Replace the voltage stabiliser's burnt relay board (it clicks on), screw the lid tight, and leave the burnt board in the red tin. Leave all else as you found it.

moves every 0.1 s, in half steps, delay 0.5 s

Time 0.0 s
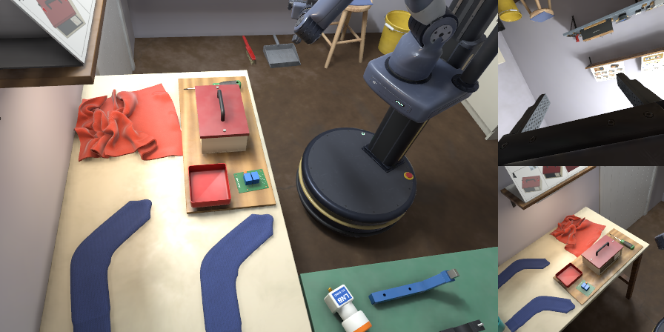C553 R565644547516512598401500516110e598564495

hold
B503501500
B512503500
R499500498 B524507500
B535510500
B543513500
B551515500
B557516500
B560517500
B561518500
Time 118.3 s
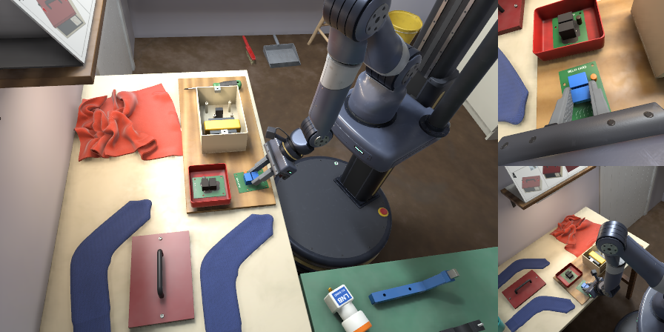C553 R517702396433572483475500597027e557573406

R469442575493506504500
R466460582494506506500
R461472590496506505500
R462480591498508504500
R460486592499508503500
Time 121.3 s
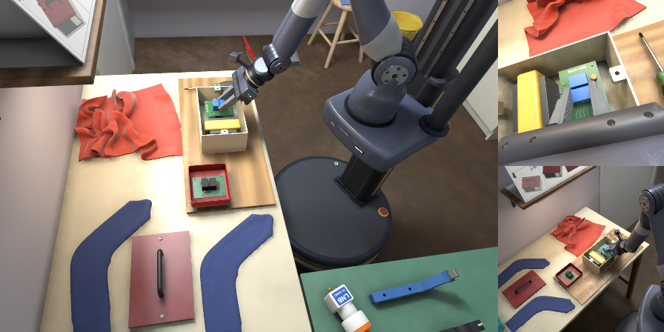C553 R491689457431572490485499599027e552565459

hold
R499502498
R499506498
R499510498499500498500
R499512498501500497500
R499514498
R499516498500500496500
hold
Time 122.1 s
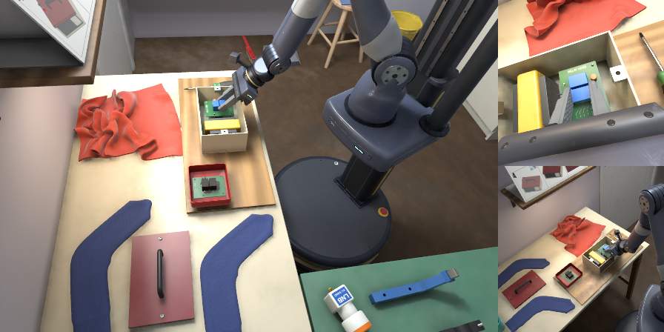C553 R491689457431572490485499599027e551565459

hold
R499510498501500497500
R501504497499500498500
R499500498499500498500
R499498498
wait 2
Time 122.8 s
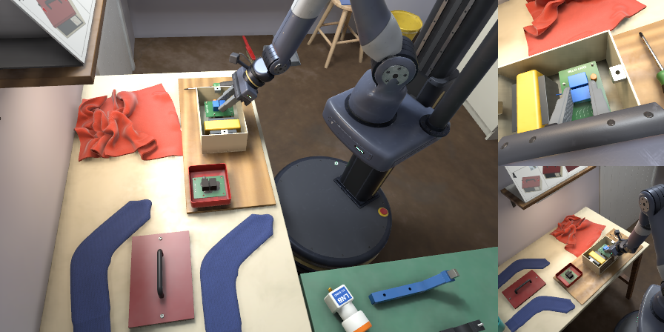C553 R491689457431572490485499599027e551565459

hold
R498498497500498500517
hold
R499500498
hold
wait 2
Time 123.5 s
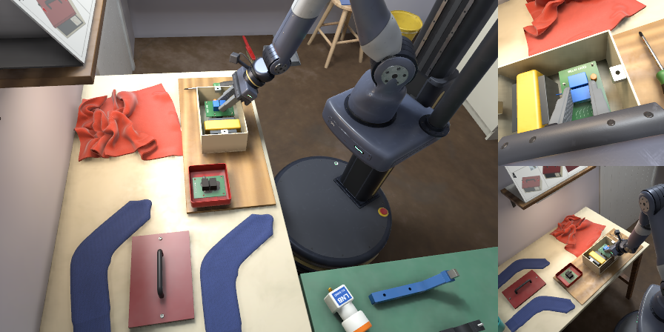C553 R491689457431572490485499599027e551565459

hold
hold
hold
R503500501
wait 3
R500474500
R501446497500502500484
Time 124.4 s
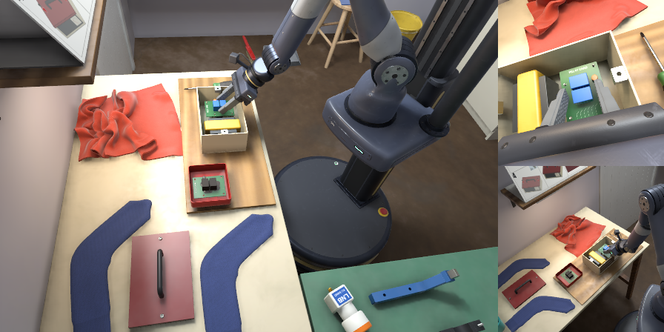C553 R491689457431572490484499599044e551565459

R498426485496502500500
R494424466492504502500
R489446436484508505500
R485474406478512506500
R481488397476514507500
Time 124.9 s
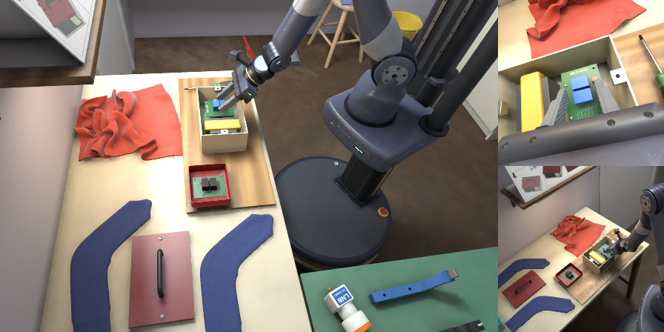C553 R491683457431572490485499599042e557561458

R482490394476512507500
R483490396478512506500
R480492395478514506500
R480494395478516506500
R481496397477518505500
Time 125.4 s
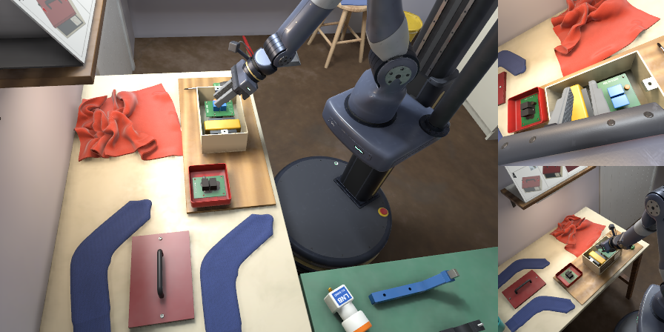C553 R487671437427567485493514599028e565555447

R482500398476518503500
R482502398476520503500
R482506398478522502500
R482512398477522500500
R483516400475524497500
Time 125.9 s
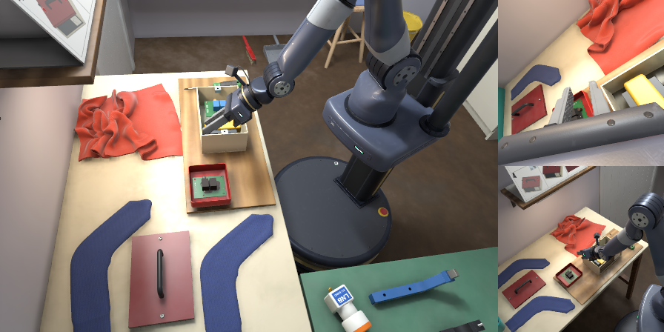C553 R482669408421559483506535594028e562558431

R483518400474526495500
R484522402474528495500
R485526403471530494500
R485530403469530491500
R484530404467530488500
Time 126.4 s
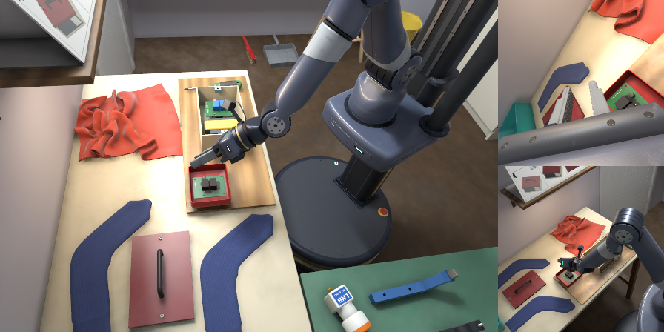C553 R477672379418556487524555580028e560567412

R485532403466530486500
R488532404465528484500
R490530410463526482500
R489526420466524483500
R493520439473516486500
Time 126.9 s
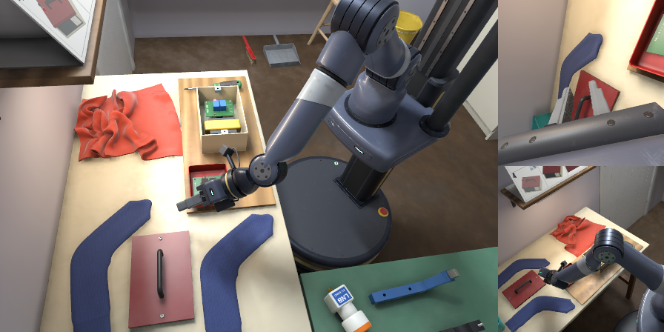C553 R473680352420560493549571551028e558581395

R496514458480510491500
R497504480490506495500
hold
R499496503498500501500
R499498503
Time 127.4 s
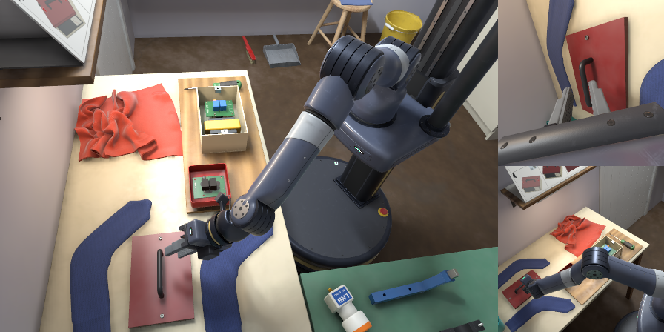C553 R470688328429569491568572516028e556597385

hold
hold
hold
R500496504
hold
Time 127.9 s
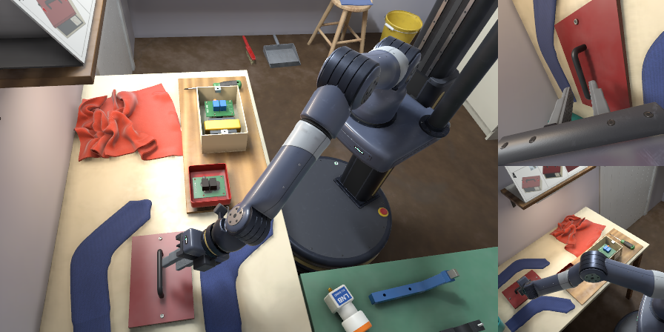C553 R469689325430570490570571510028e556599384

R500496504
hold
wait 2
R487514501500498500497
R475528501500498500497
R469534500
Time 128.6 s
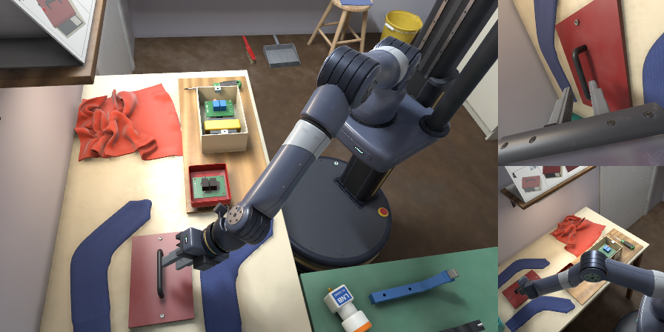C553 R469689326430570490570571510028e556599384

R473528498
R476526498
R478520499
R488510500
hold
hold
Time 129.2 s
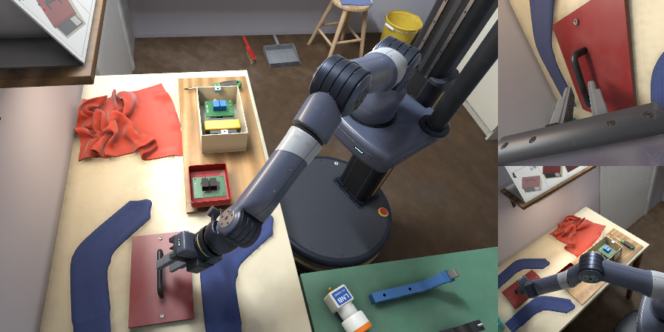C553 R464695325430570489570571511025e552607384

R501498502500500500475
hold
hold
hold
hold
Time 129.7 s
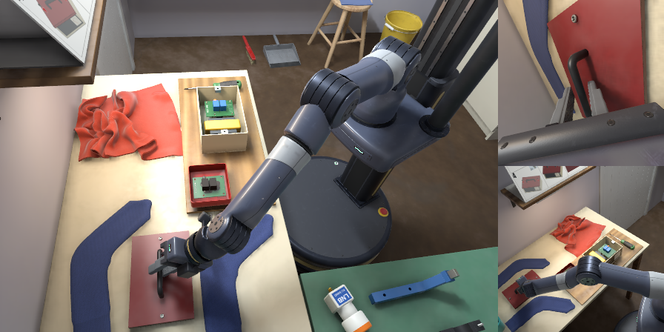C553 R460698325430570489569571511025e550612384

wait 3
R499468503
R502440508
R506424534504500507500
R513424563510502513500
R518434587512500516500
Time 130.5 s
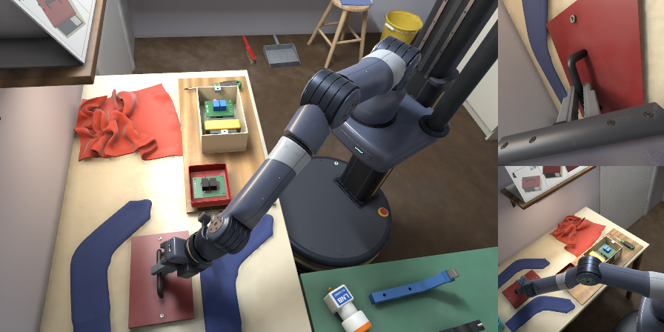C553 R460699325430570489570571511011e550612383

R523448599513498518500
R524456605510496517500
R523458603507494515500
R523462603505492511500
R524464605504492510500
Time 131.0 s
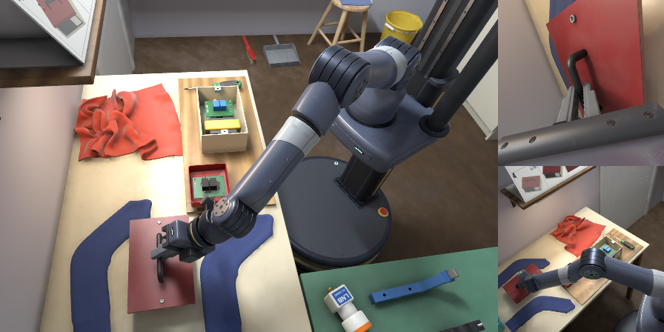C553 R462683334425566493565575514011e554593390

R526466604500492507500
R528470603497492502500
R529476604496492500500
R528480607496494498500
R527484605494496494500
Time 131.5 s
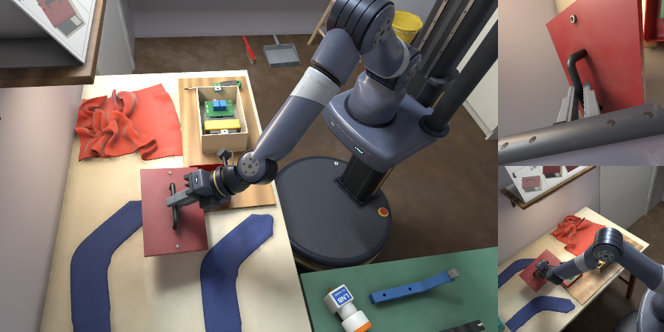C553 R468672362417556492553581524011e559573404

R528488607493498493500
R530492606495502491500
R530496606495504491500
R528500607494506490500
R529504609495508489500
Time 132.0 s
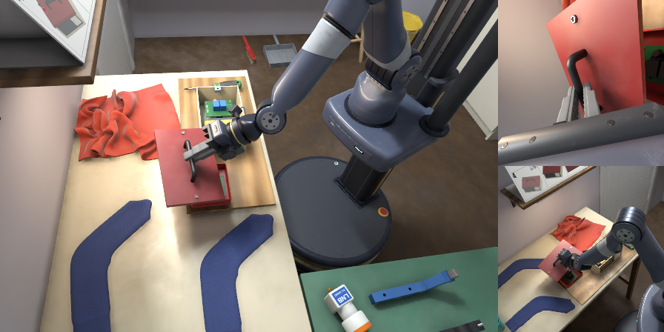C553 R476665390418555485551583525011e563560423

R528504607497510488500
R528504607497510488500
R527508601499512487500
R523514587500512488500
R513524553
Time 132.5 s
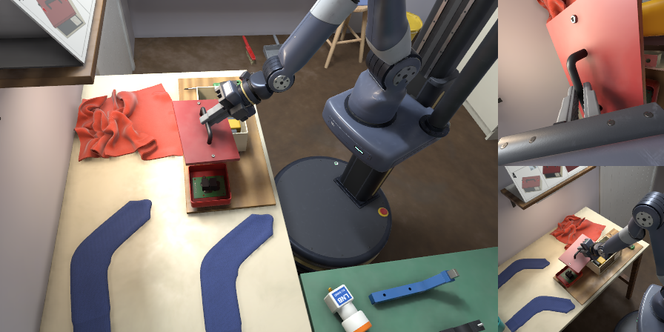C553 R483665420423561483558579519011e568554440

R505532520502502499500
R500524504
hold
hold
hold
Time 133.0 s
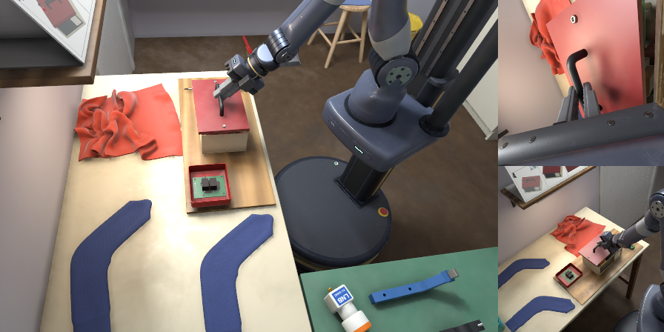C553 R490668446429569489568572511011e569553451

hold
hold
R502498496
hold
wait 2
R501502502
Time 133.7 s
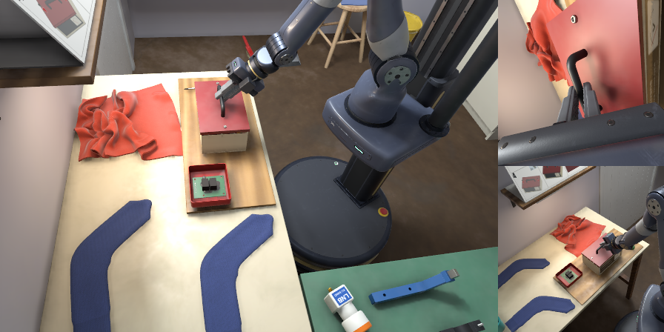C553 R490672447429570490569572512011e566554451

R501506502498502501500
R500508500
R500508500500502500500
R500508500
R503510501
R501510502
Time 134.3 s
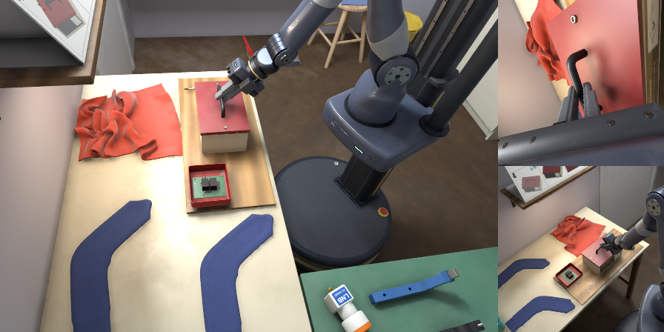C553 R491673447429570490569572511011e565555451

R501510502
R502508499
R500498500
hold
hold
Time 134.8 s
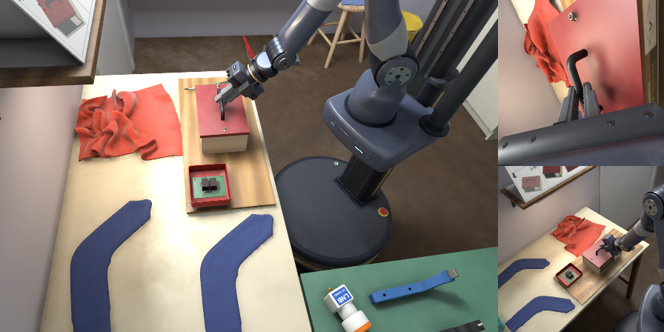C553 R490676447429570491569572510011e562557451

hold
hold
hold
R502494499
R502488499
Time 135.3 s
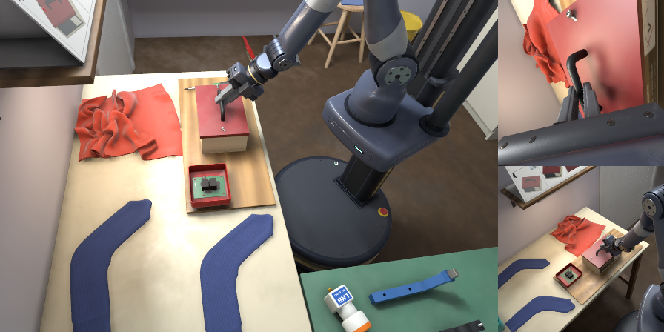C553 R490676447429569491569572510011e562557451

R500482500
R501480502
R502478499
R502478499
R502490499
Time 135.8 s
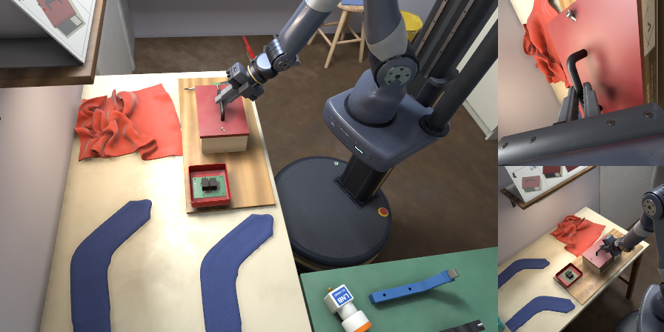C553 R490676447429570491569572510011e563556451

R500502500
R500510500
R501510502
hold
hold
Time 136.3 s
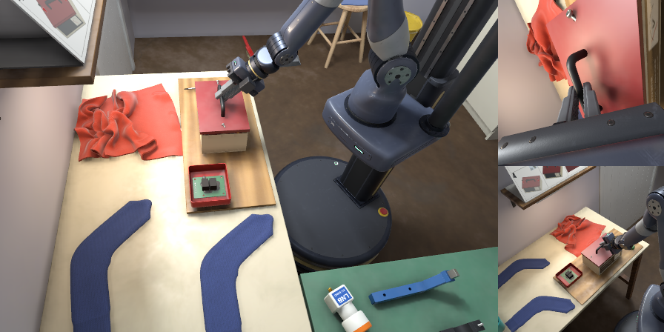C553 R491671447429570491569572510011e567553450

hold
R502500499
R503502501
R503504501
R501506502
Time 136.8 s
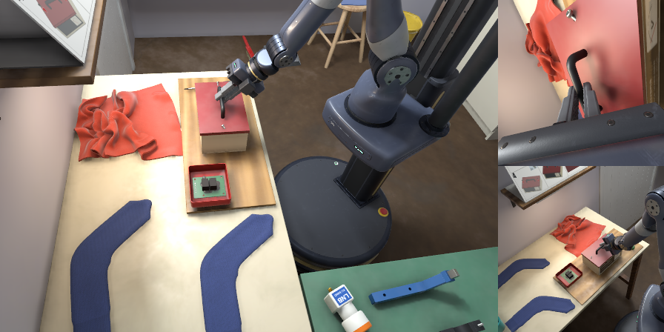C553 R491673447429570491569572510011e565555451

R501508502
R503510501
R503510501
R500510500
R500506500
R503498501
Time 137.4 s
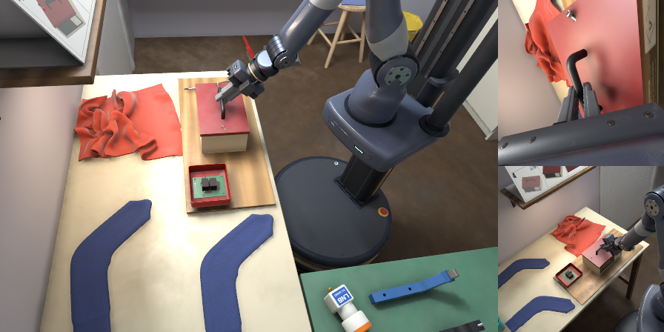C553 R491675447429569491569572510011e563556451

hold
hold
hold
hold
hold
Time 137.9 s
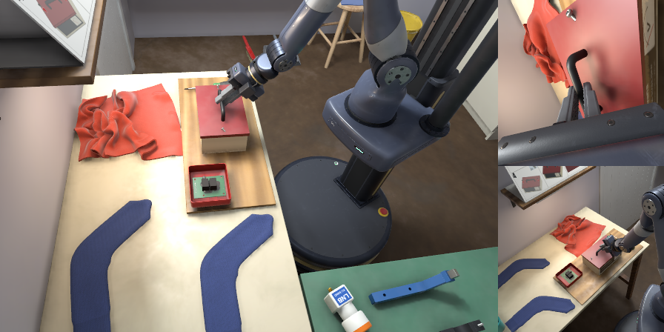C553 R491677447428569491568572510011e562557451

R500500500500498500517
hold
hold
hold
R505496501
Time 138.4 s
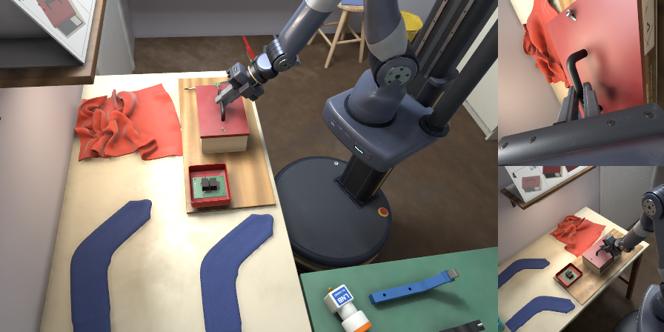C553 R491676447429569491569572510011e562557451

R518478503
R535460507501502497524
R546462526508510490500
R552474543515518482500
R557490554508524471500
